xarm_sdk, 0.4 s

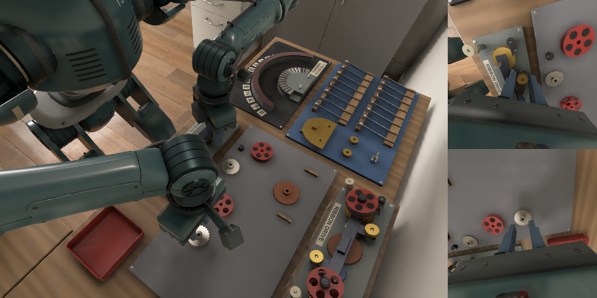R 472 -164 57, 0 0 -100, -1 -100 0, 27. L 364 40 37, 0 0 -100, 89 -45 0, 27. Base. Camera 604 -290 550, -31 49 -81, 82 57 2
right.set_servo_cartesian([472.2, -163.9, 57.1, -179.9, 0.2, -0.4])
right.set_gripper_position(207)
left.set_servo_cartesian([364.3, 39.8, 36.6, -179.8, 0.2, 63.5])
left.set_gripper_position(206)
base.move(0.0, 0.0, 0.0)

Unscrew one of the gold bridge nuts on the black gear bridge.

right.set_servo_cartesian([472.2, -163.9, 56.8, -179.9, 0.2, -0.4])
left.set_servo_cartesian([364.4, 39.9, 36.7, -180.0, 0.1, 12.1])
base.move(-0.1, 0.1, 0.0)
